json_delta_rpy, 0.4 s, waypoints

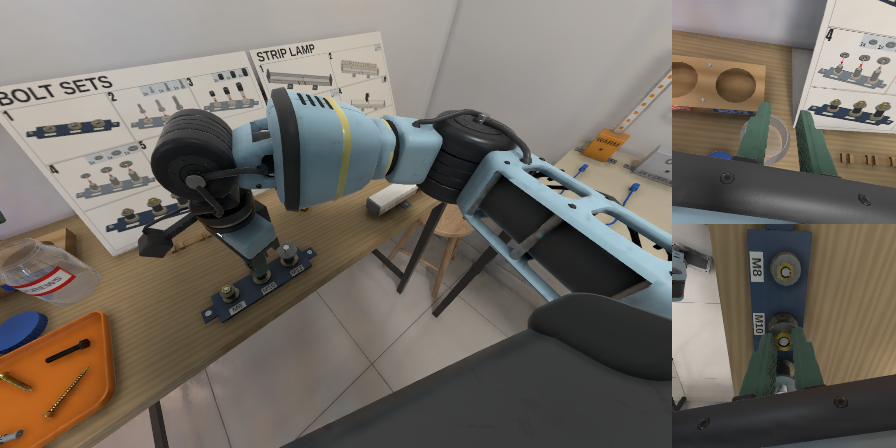R 464 31 849, 0 -1 -100, 84 55 0, 16. L 559 338 975, 74 13 -66, 17 -99 0, 25. Base. Head -20 48. Camera 226 -27 1180, 63 -23 -74, -34 -94 0

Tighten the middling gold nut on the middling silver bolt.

{"right": {"position": {"x": 0.4, "y": 0.4, "z": -0.1}, "rotation": {"roll": 0.2, "pitch": 0.4, "yaw": -54.7}, "grip": 0.00}, "left": {"position": {"x": 0.1, "y": 0.2, "z": 0.1}}, "base": {"forward": 0.1, "left": 0.0, "turn_left": 0.0}}
